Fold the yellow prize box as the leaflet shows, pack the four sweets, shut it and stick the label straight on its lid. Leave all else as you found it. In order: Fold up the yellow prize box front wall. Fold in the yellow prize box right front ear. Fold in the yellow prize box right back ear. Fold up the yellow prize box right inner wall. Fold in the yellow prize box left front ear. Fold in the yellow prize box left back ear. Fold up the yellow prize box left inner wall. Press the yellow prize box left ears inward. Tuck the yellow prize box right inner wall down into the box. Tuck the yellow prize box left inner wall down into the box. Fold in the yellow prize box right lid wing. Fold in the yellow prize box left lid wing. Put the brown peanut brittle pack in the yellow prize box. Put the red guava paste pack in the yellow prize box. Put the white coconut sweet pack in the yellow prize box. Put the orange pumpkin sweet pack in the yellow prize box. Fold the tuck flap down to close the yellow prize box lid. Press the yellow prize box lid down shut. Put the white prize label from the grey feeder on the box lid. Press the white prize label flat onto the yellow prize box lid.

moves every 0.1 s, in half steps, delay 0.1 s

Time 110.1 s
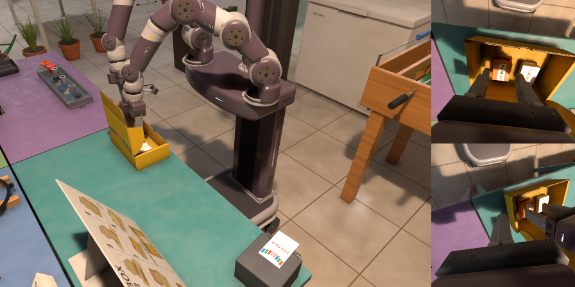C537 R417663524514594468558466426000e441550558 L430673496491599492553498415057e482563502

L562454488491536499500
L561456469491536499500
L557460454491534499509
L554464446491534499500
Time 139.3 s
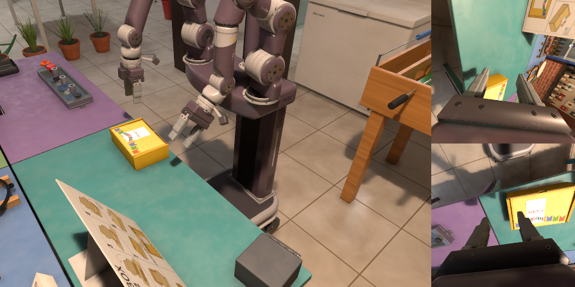C537 R425654519492599494559500419060e460543554 L472658458442569458444428459060e517550489

hold
hold
hold
hold
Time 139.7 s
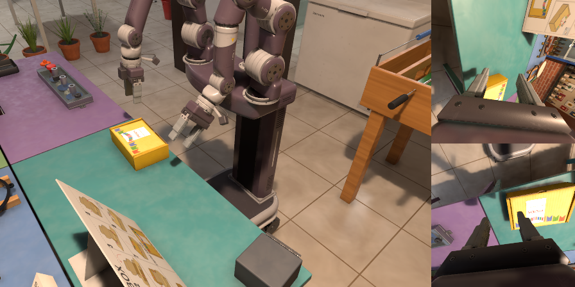C537 R425654519492599494559500419060e460543554 L472658458442569458444428459060e517550489

done
